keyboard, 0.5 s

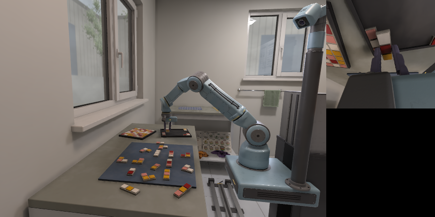R 23 333 1264, -1 100 0, 100 1 4, 23. Base. Camera 386, 0 15 99, 100 -1 0

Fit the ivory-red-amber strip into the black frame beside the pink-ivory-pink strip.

> d1 f9 w1 x6
